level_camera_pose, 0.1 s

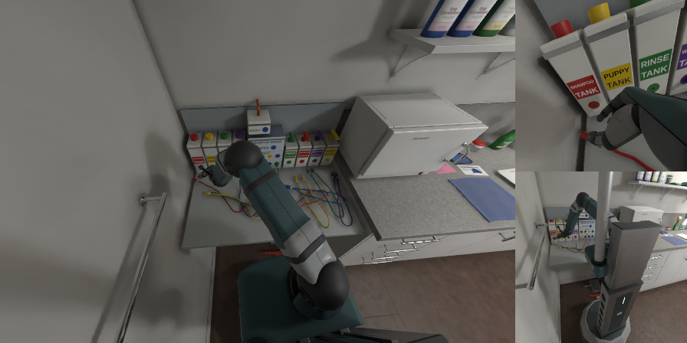R -312 734 610, -83 56 10, 27 23 94, 12, tips 15 28 124, 15 67 126, 6 44 74. Base. Head -10 49. Camera 1661, 0 76 65, 100 0 0
R422684402417556510527523594012t500500500i500500500m500500500 B500500500 E500500

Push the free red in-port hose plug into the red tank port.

R421684406425565509516505599013t500500501 E499500
